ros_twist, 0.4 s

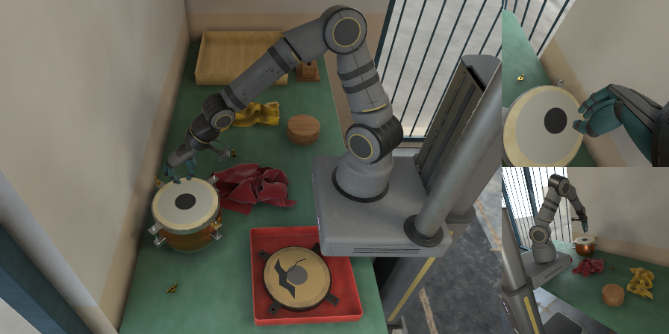R 525 31 229, 2 -5 -100, 95 31 0, 14, tips 13 26 104, 18 53 105, 3 52 105. Base. Camera 339 667 945, 1 -69 -73, -100 -2 0

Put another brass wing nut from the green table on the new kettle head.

twist: {linear: {x: 0.000, y: 0.005, z: 0.000}, angular: {x: -0.01, y: 0.00, z: 0.00}}
gripper: {position: 0.014}
thumb: {thumb_x: 0.000, thumb_y: 0.000, thumb_z: 0.000}
index: {index_x: 0.000, index_y: 0.000, index_z: 0.000}
middle: {middle_x: 0.000, middle_y: 0.000, middle_z: 0.000}
cmd_vel: {linear: {x: 0.000, y: 0.254}, angular: {z: 0.000}}
